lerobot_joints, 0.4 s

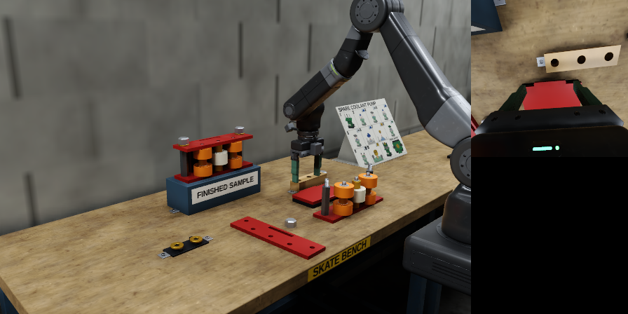R joints -2 49 81 0 50 3, 598 -46 67, 0 0 -100, -2 -100 0, 96. Torso joints 510. Base. Camera -263 1031 504, 72 -64 -26, -67 -74 -1
{"j1.pos": -2.0, "j2.pos": 48.7, "j3.pos": 81.4, "j4.pos": -0.1, "j5.pos": 49.7, "j6.pos": 3.1, "grip.pos": 87, "t1.pos": 510.2, "forward.pos": 0.0, "left.pos": 0.0, "turn_left.pos": 0.0}

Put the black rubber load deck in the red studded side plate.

{"j1.pos": -2.0, "j2.pos": 50.0, "j3.pos": 80.9, "j4.pos": -0.1, "j5.pos": 49.0, "j6.pos": 3.1, "grip.pos": 87, "t1.pos": 510.2, "forward.pos": 0.0, "left.pos": 0.1, "turn_left.pos": 0.0}
